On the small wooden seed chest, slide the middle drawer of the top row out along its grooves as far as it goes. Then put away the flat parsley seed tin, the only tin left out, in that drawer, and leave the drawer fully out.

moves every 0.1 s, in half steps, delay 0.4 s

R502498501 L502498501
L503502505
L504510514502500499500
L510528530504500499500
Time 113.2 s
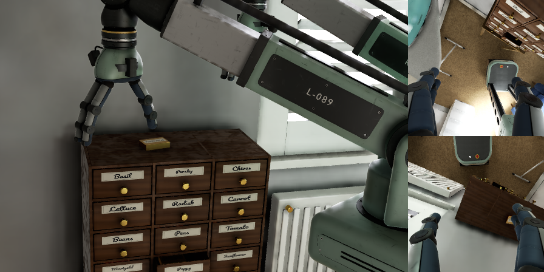C518 R530563574500600500427500432126t500425646i512574647m488574647e550512564 L464574479500600500573500568126t500575645i512426647m488426647e487522474

L518546549507498498500
L525566567509498496500
L531580583512498495500
L532590592514498494500
L534592595514496494500
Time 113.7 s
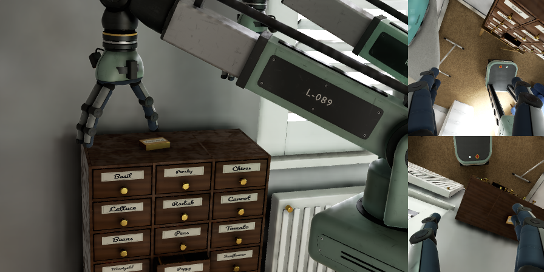C518 R530563574500600500427500432126t500425646i512574647m488574647e550512563 L464576481501600501573499568126t500575645i512426647m488426647e487524475

L534592595514496494500
L534592595514496494500
L536592595514498494500
L536592595514498494500
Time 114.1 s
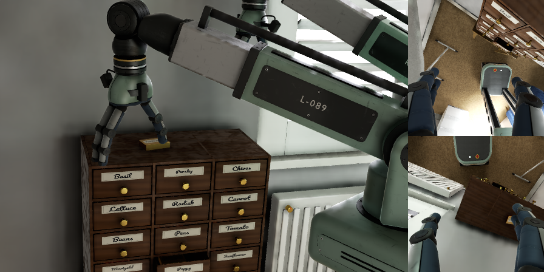C518 R530563574500600500427500432126t500425646i512574647m488574647e550512563 L469589494503600507572493569126t500575645i512426647m488426647e490535483

L533586590514498494500
L529578581514496496500
L522562564511498497500
L516542546507498498500
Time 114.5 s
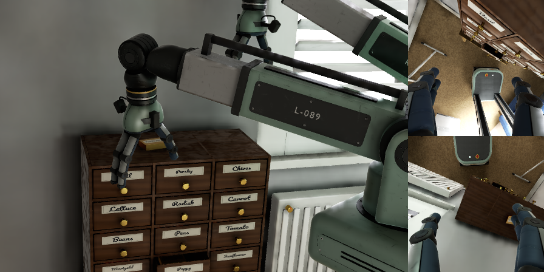C518 R530563574500600500427500432126t500425646i512574647m488574647e550512563 L474603508507599514571485569126t500575645i512426647m488426647e493549492

L509524525
L505510512502500499500
hold
L502498501
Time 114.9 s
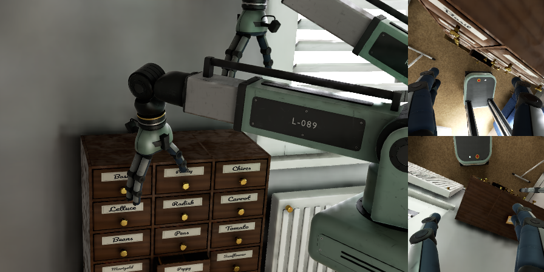C518 R530563574500600500427500432126t500425646i512574647m488574647e550512563 L480620525510597523569477569126t500575645i512426647m488426647e496561500

hold
hold
hold
hold
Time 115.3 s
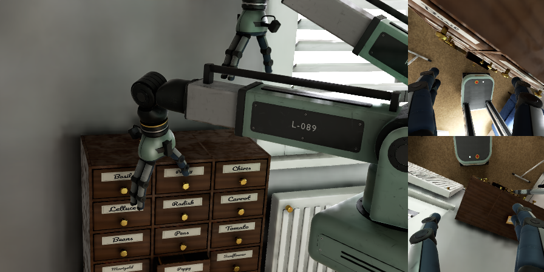C518 R530563574500600500427500432126t500425646i512574647m488574647e550512563 L481623529511596524568475569126t500575645i512426647m488426647e497564502

L500496500
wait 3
L499504504
L498512508
L499520512
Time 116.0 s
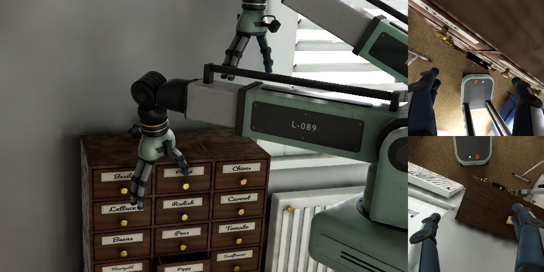C518 R530563574500600500427500432126t500425646i512574647m488574647e550512563 L481623528511596525568475568126t500575645i512426647m488426647e497564502

L499524512
L499524510
L498522506
L499520504
L499518504
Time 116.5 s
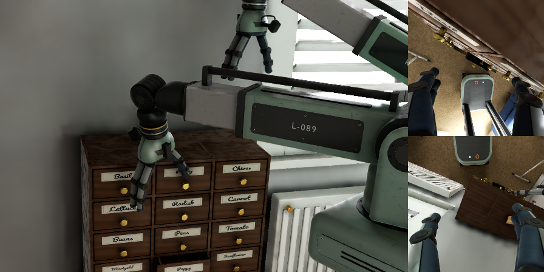C518 R530563574500600500427500432126t500425646i512574647m488574647e550512563 L481625530511596525568475568126t500575645i512426647m488426647e496565503

R499500502
L501510504
Lt500497501
Lt500497502
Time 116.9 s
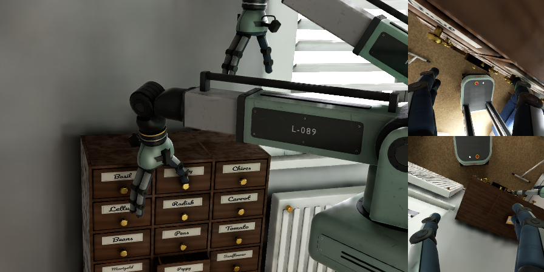C518 R530563574500600500427500432126t500425646i512574647m488574647e550512563 L480628530511596525569474568126t500576645i512426647m488426647e496568504

Lt500496502
hold
L502506499t500495502
L504506493
L507506481t500495502
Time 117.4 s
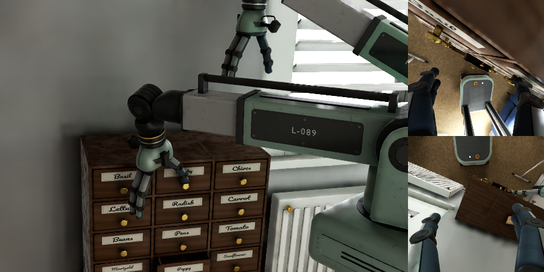C518 R530563574500600500427500432126t500425646i512574647m488574647e550513564 L480629530512596526569473567126t500577644i512426647m488426647e495569503

L512506470
L515506461t500493503
L517504455
L516496459t500492503
L514484464
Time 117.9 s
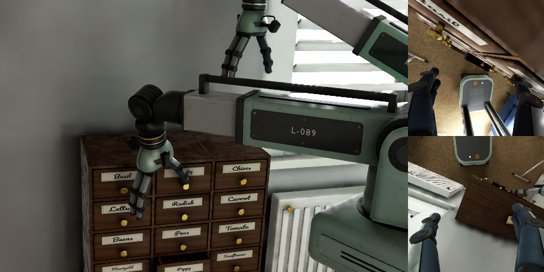C518 R530563574500600500427500432126t500425646i512574647m488574647e550513564 L481629529512596526568473568126t500578644i512426647m488426647e495569502

L508458477t500492503
L505432489495500503500t500493503
L499414504486500498500t500499501
L498414516475500493500t500504499
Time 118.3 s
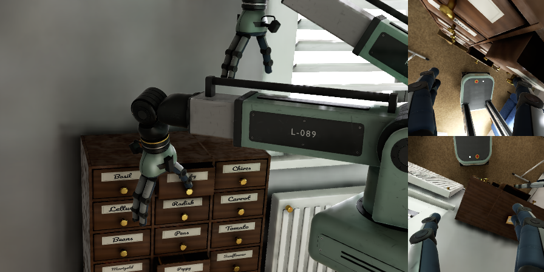C518 R530563574500600500427500432126t500425646i512574647m488574647e550512564 L483629522512596526568473568126t500576645i512426647m488426647e498569496

L491432531471500492500t500505498
L489452539473500492500t500504498
L490472537481500495500
L493482525487500496500
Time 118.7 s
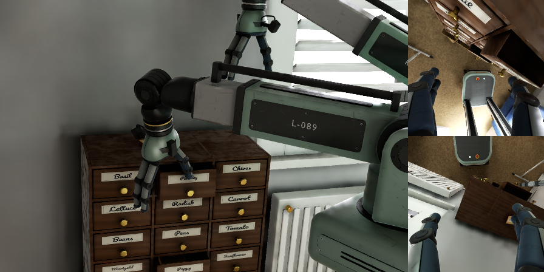C518 R530563574500600500427500432126t500425646i512574647m488574647e550512564 L484620520511597523568475569126t500569648i512426647m488426647e500561495

L496490513
hold
hold
hold
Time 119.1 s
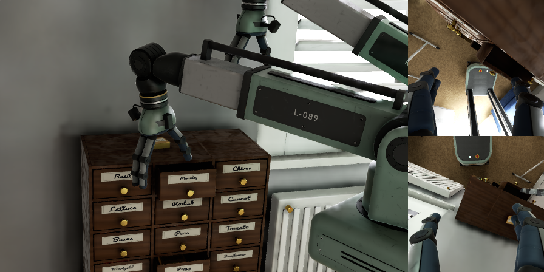C518 R530563574500600500427500432126t500425646i512574647m488574647e550512563 L482610525516598507567484572126t500575646i512426647m488426647e494553508

L501506502
L501516502
L501526504
L499532502
L499536502
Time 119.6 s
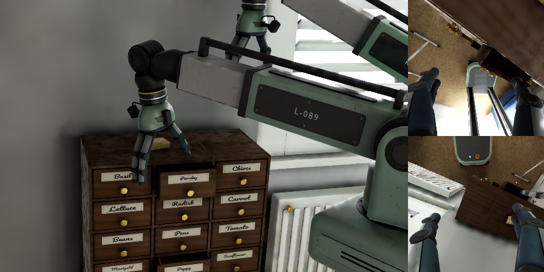C518 R530563574500600500427500432126t500425646i512574647m488574647e550512564 L482609526516599505567485573126t500575645i512426647m488426647e493552511

L500536500
L500530500
L502524501
L502514501
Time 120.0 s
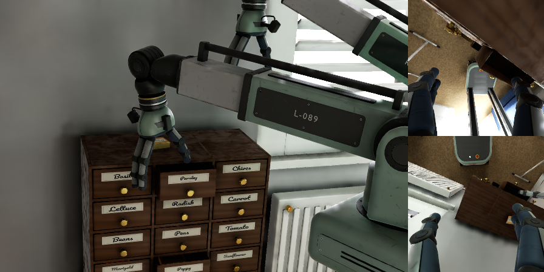C518 R530563574500600500427500432126t500425646i512574647m488574647e550512564 L482613527516599505567485573126t500575645i512426647m488426647e493555511

hold
hold
hold
L502498494
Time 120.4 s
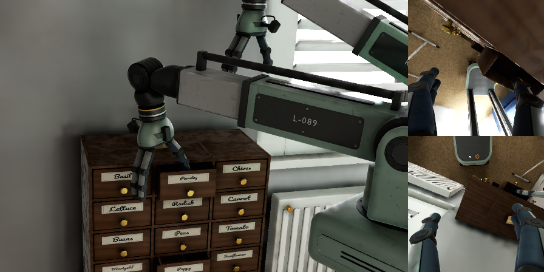C518 R530563574500600500427500432126t500425646i512574647m488574647e550512564 L482619527517598505567485573126t500575645i512426647m488426647e493560511

L506498485
L511498468
L516500450
L522500427
L528498408
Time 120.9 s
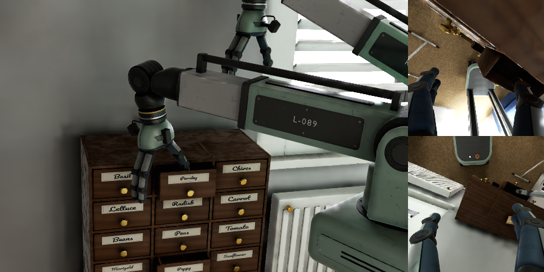C518 R530563574500600500427500432126t500425646i512574647m488574647e550512564 L482620527516599505567485573126t500575645i512426647m488426647e493560511

L533498395
L535498391
L533498397
L528498408
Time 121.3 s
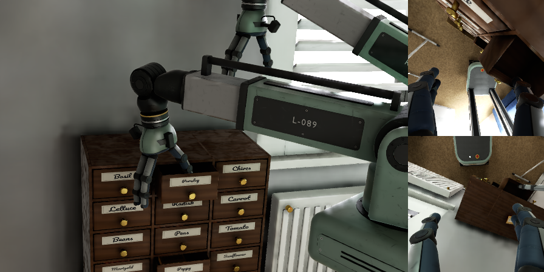C518 R530563574500600500427500432126t500425646i512574647m488574647e550512564 L483620521516599505567485573126t500575645i512426647m488426647e496560504

L522498429
L516498449
L512498466
L509498474t500499501
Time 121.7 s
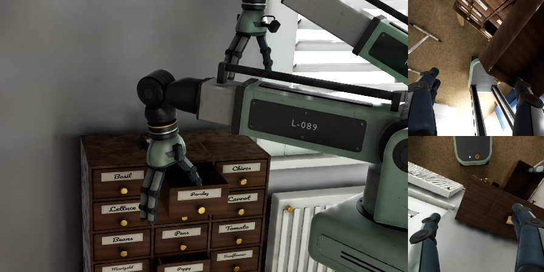C518 R530563574500600500427500432126t500425646i512574647m488574647e550512564 L489620501516598506567485573126t500575645i512426647m488426647e503561489

L508500479
L505500481
hold
L505498489
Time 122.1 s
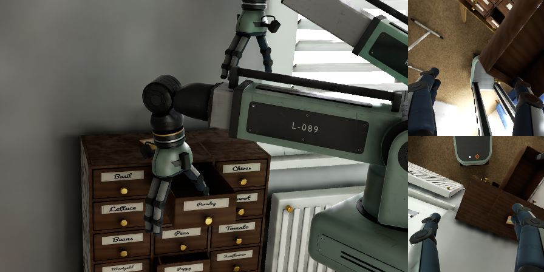C518 R530563574500600500427500432126t500425646i512574647m488574647e550512564 L493620492516598506567485573126t500575645i512426647m488426647e507561480

Lt500495502
Lt500493502
Lt500493503
Lt500492503
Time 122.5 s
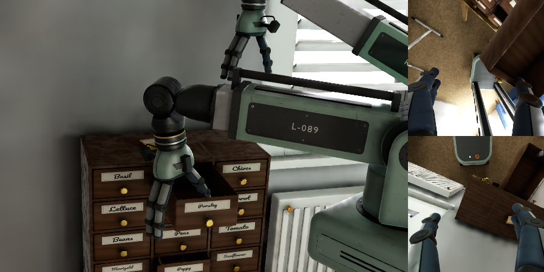C518 R530563574500600500427500432126t500425646i512574647m488574647e550512564 L493620489516598505566485574126t500579644i512426647m488426647e507561478

L502496501t500492503
L498492506t500491503
L496474513t500491503
L495452519502504501500t500496502i500506500m500506500
L490440537500494500500t500501500i500512500m500512500
